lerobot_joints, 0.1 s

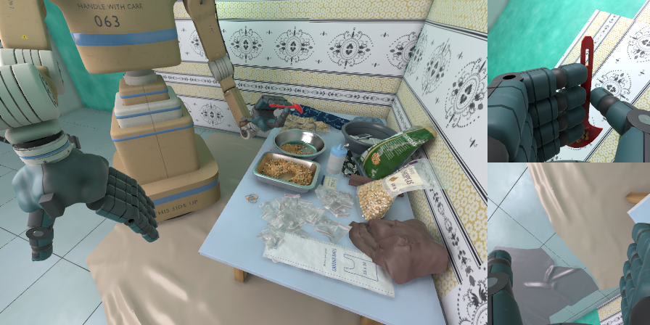R joints 61 6 55 9 -101 -76, 696 -139 218, 1 0 -100, 0 100 0, 156, tips 0 -96 181, 43 93 184, 14 93 184, -14 93 184, -43 93 184. L joints -5 18 48 -148 -102 -157, 319 508 241, 63 27 73, 77 -9 -63, 6, tips 0 43 181, 43 10 166, 14 10 166, -14 11 166, -43 10 166. Torso joints 222. Camera 1057 17 575, -74 32 -59, 40 92 -1
{"right_j1.pos": 60.7, "right_j2.pos": 5.9, "right_j3.pos": 54.6, "right_j4.pos": 9.4, "right_j5.pos": -100.5, "right_j6.pos": -75.8, "right_grip.pos": 100, "right_thumb_x.pos": 0.0, "right_thumb_y.pos": -95.8, "right_thumb_z.pos": 180.6, "right_index_x.pos": 42.7, "right_index_y.pos": 92.9, "right_index_z.pos": 183.7, "right_middle_x.pos": 14.2, "right_middle_y.pos": 92.9, "right_middle_z.pos": 183.7, "right_ring_x.pos": -14.2, "right_ring_y.pos": 92.9, "right_ring_z.pos": 183.7, "right_little_x.pos": -42.7, "right_little_y.pos": 92.9, "right_little_z.pos": 183.7, "left_j1.pos": -5.1, "left_j2.pos": 18.3, "left_j3.pos": 47.7, "left_j4.pos": -148.0, "left_j5.pos": -101.7, "left_j6.pos": -157.4, "left_grip.pos": 4, "left_thumb_x.pos": 0.0, "left_thumb_y.pos": 42.6, "left_thumb_z.pos": 181.1, "left_index_x.pos": 42.7, "left_index_y.pos": 10.5, "left_index_z.pos": 166.1, "left_middle_x.pos": 14.2, "left_middle_y.pos": 10.5, "left_middle_z.pos": 166.1, "left_ring_x.pos": -14.2, "left_ring_y.pos": 10.5, "left_ring_z.pos": 166.1, "left_little_x.pos": -42.7, "left_little_y.pos": 10.5, "left_little_z.pos": 166.1, "t1.pos": 222.5}

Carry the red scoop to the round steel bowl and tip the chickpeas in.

{"right_j1.pos": 60.7, "right_j2.pos": 5.9, "right_j3.pos": 54.6, "right_j4.pos": 9.4, "right_j5.pos": -100.5, "right_j6.pos": -75.8, "right_grip.pos": 100, "right_thumb_x.pos": 0.0, "right_thumb_y.pos": -95.8, "right_thumb_z.pos": 180.6, "right_index_x.pos": 42.7, "right_index_y.pos": 92.8, "right_index_z.pos": 183.7, "right_middle_x.pos": 14.2, "right_middle_y.pos": 92.8, "right_middle_z.pos": 183.7, "right_ring_x.pos": -14.2, "right_ring_y.pos": 92.8, "right_ring_z.pos": 183.7, "right_little_x.pos": -42.7, "right_little_y.pos": 92.8, "right_little_z.pos": 183.7, "left_j1.pos": -5.0, "left_j2.pos": 18.3, "left_j3.pos": 47.7, "left_j4.pos": -148.0, "left_j5.pos": -101.8, "left_j6.pos": -157.4, "left_grip.pos": 2, "left_thumb_x.pos": 0.0, "left_thumb_y.pos": 40.0, "left_thumb_z.pos": 180.8, "left_index_x.pos": 42.7, "left_index_y.pos": 11.3, "left_index_z.pos": 165.5, "left_middle_x.pos": 14.2, "left_middle_y.pos": 11.3, "left_middle_z.pos": 165.5, "left_ring_x.pos": -14.2, "left_ring_y.pos": 11.3, "left_ring_z.pos": 165.5, "left_little_x.pos": -42.7, "left_little_y.pos": 11.3, "left_little_z.pos": 165.5, "t1.pos": 222.5}
